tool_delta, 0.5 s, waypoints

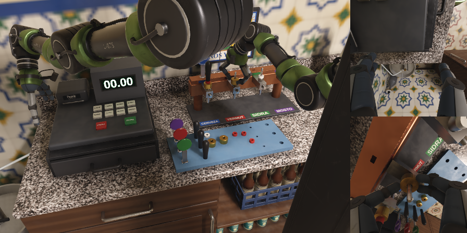R 229 609 1043, 0 100 -1, 80 0 -59, 27, tips 0 -23 127, 12 22 132, -12 21 131. L -478 537 785, 0 100 0, 9 0 -100, 126, tips 0 75 145, 12 -74 147, -12 -74 147. Base. Camera 1687, -2 60 80, 100 4 0

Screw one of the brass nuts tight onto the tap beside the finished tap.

R470510490501500501514t500494502i500508499m500507500 L500500500 B500500500
